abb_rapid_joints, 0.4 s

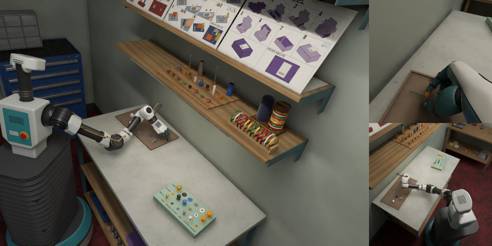R joints 32 45 74 -6 -94 119, 463 -691 29, 38 -32 -87, -62 -79 2, 3, tips 15 34 124, 16 60 125, 7 44 70, -9 41 62, -21 39 56. Torso joints 238. Base. Camera -1041 -942 1189, 82 8 -57, 18 -98 13
MoveAbsJ [32.1,45.1,74.0,-5.7,-94.1,119.0], vmax, fine, tool0;
g_MoveTo 2.9;
Set_thumb [15.3,34.0,124.1];
Set_index [16.0,60.4,125.3];
Set_middle [6.7,43.5,69.6];
Set_ring [-9.5,41.1,62.3];
Set_little [-21.1,39.4,56.2];
Set_torso [238.0];
Set_base [0.0,0.0,0.0];

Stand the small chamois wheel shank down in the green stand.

MoveAbsJ [30.7,45.3,78.5,-11.8,-90.3,97.6], vmax, fine, tool0;
g_MoveTo 0.0;
Set_thumb [15.9,37.7,123.3];
Set_index [16.4,56.8,124.4];
Set_middle [6.6,43.3,70.2];
Set_ring [-9.5,40.8,62.6];
Set_little [-21.0,39.4,56.1];
